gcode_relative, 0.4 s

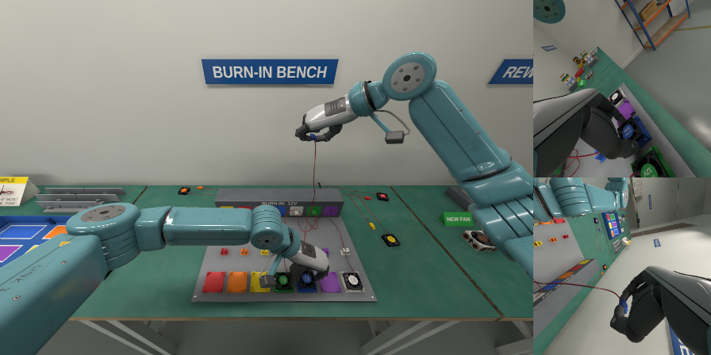R 610 -116 316, 58 6 -81, 0 100 7, 1, tips 17 34 107, 19 55 107, 7 45 63. L 393 -110 27, 0 -4 -100, -1 100 -4, 24, tips 15 -17 124, 15 -67 126, 7 -45 62. Base. Head 0 37. Camera 176 0 517, 80 0 -60, 0 -100 0

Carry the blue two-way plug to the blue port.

T1 G91 G1 X0.0 Y0.0 Z0.0 A0.0 B0.0 C0.0 S0.0
T2 G91 G1 X-0.1 Y-0.6 Z-6.8 A0.0 B0.0 C0.0 S8.9
T2 M100 (thumb) -1.6 7.1 1.2
T2 M100 (index) -1.1 -6.6 2.2
